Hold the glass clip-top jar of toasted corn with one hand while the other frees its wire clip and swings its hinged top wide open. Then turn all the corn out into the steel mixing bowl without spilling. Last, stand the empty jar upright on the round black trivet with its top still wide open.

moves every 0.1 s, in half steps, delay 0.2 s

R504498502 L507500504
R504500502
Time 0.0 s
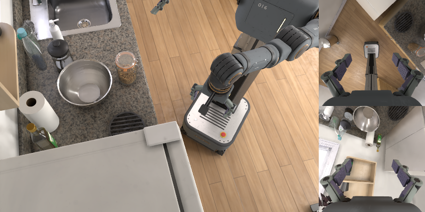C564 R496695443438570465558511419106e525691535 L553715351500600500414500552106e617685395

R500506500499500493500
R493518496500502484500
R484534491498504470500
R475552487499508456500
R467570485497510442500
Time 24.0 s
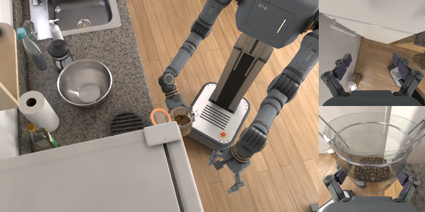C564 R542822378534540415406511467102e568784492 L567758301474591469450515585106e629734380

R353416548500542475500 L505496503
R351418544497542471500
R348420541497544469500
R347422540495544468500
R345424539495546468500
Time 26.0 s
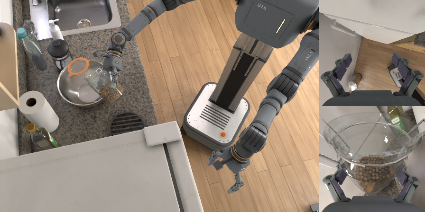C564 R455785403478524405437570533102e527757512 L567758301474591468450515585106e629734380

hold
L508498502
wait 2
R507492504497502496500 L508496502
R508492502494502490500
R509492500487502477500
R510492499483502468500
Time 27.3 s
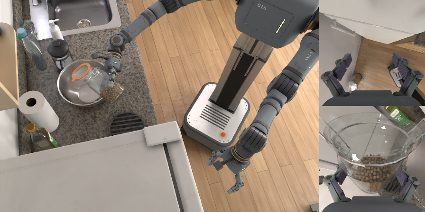C564 R455785403482515403462590521102e528759509 L567758301474591468450515585106e629734380

R494486506476504453500
R491484509475504454500
R490482510475504454500
R490482510477502458500
R490480510479502464500
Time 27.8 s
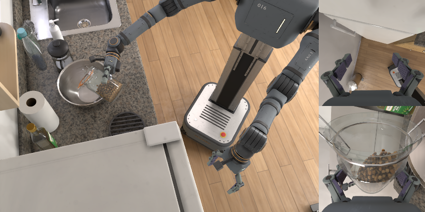C564 R453784403482504402495600505102e528761506 L567758301474591468450515585106e629734380

R490478510483502468500
R490480510484502471500
R489478512484500471500
R487480511484500471500
R486480513484500471500
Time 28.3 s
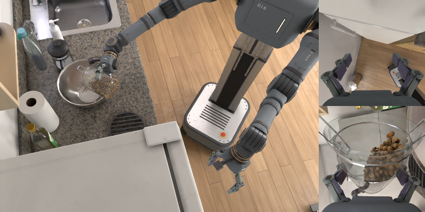C564 R450781405481495402519598492102e528761503 L567758301474591468450515585106e629734380

R484478512483502473500
R482476516483502473500
R482476517483502473500
R482476517484500471500
R481478519484500471500
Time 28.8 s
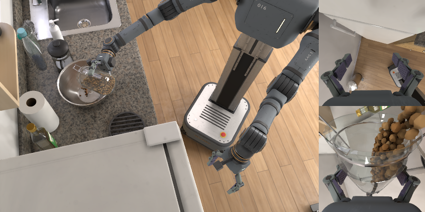C564 R446779407479488403537591481102e527761501 L567758301474591468450515585106e629734380

R479478518483500473500
R479480518483500473500
R479480518483500473500
R479480518483500473500
R478480520483500473500
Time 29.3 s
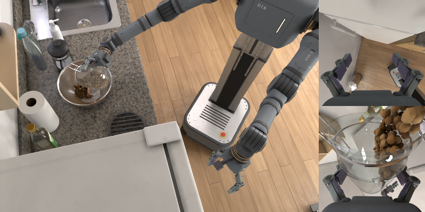C564 R440776411476481405555579471102e525759497 L567758301474591468450515585106e629734380

R478482520483500473500
R478482520481500472500
R478484520481500472500
R477486522483500473500
R478486520485500474500
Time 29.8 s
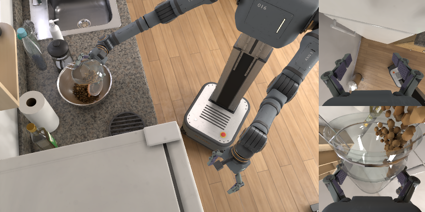C564 R435774414472475407569562463102e523757492 L567758301474591468450515585106e629734380

R484488516486500479500e471446432
R496488512491498484500e469438431
Re477448446
hold
hold
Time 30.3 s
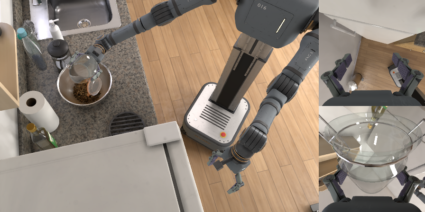C564 R430773418468470410578547457102e519750482 L567758301474591468450515585106e629734380

hold
hold
R509490500498500499500
R509490500
Re501502498
